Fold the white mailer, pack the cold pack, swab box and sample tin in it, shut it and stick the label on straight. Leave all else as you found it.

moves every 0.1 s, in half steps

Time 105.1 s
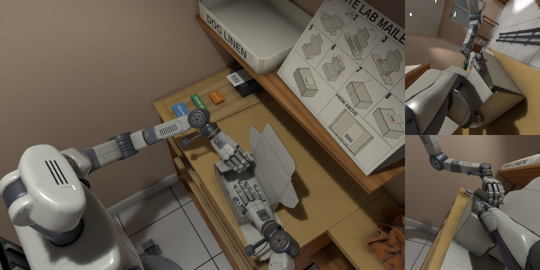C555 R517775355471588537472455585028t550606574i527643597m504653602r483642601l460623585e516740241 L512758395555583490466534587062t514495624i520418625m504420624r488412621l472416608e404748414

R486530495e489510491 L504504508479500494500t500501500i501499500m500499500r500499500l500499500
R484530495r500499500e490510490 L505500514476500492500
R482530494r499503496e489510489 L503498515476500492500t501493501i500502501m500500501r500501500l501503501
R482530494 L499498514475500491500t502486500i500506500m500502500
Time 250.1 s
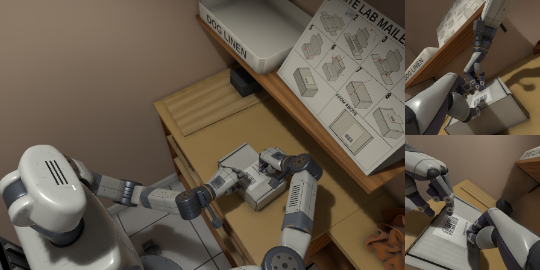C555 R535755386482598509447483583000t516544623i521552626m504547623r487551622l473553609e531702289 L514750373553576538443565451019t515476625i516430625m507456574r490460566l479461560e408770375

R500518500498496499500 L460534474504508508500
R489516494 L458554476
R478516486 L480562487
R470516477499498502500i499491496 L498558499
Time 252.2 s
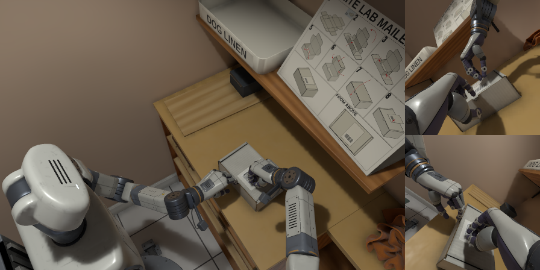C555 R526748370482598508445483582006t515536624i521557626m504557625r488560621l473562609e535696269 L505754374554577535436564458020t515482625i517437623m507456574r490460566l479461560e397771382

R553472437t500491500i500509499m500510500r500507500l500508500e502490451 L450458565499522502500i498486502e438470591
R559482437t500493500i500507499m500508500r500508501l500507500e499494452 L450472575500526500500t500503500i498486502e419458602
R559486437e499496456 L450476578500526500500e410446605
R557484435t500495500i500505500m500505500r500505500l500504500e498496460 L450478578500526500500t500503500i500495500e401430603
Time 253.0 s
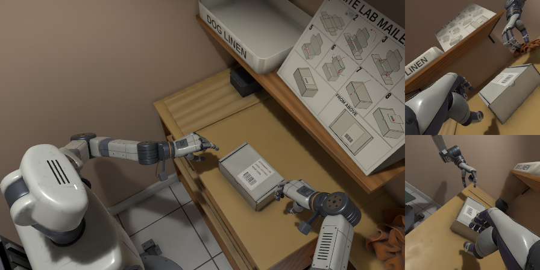C555 R548740346482598508445483582036t515522624i521572625m504572625r488573622l473574609e534693253 L486743401562577516425564482036t515488625i515418626m507456574r490460566l479461560e363746418

R524494473 L476490535
R507498490
hold
hold
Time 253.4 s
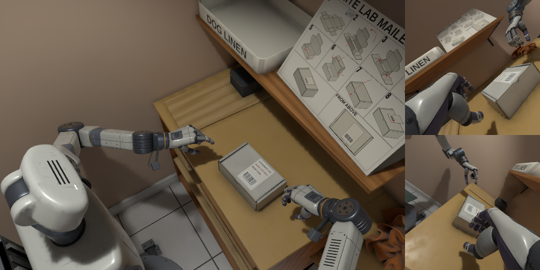C555 R551739342482598508445483582037t515521624i521573625m504573625r488573622l473575609e534693252 L483742405563577512425564485037t515489625i515418626m507456574r490460566l479461560e356739421

hold
hold
L498500499
L497500498
hold
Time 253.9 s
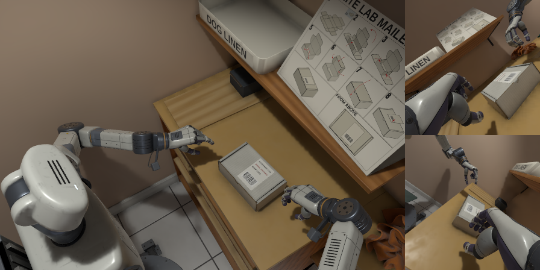C555 R551739342482598508445483582037t515521624i521573625m504573625r488573622l473575609e534693252 L482742404563577512425564485037t515489625i515418626m507456574r490460566l479461560e356739421

hold
hold
hold
hold
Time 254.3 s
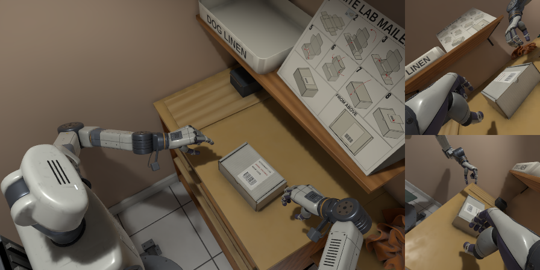C555 R551739342482598508445483582037t515521624i521573625m504573625r488573622l473575609e534693252 L482742404563577512425564485037t515489625i515418626m507456574r490460566l479461560e356739421

hold
hold
hold
hold
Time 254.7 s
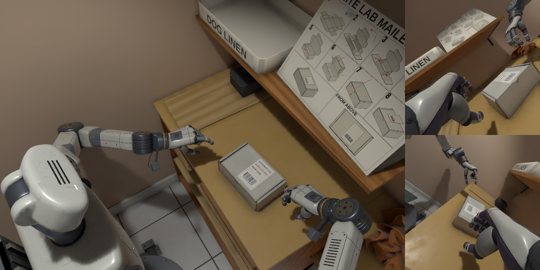C555 R551739342482598508445483582037t515521624i521573625m504573625r488573622l473575609e534693252 L482742404563577512425564485037t515489625i515418626m507456574r490460566l479461560e356739421

done
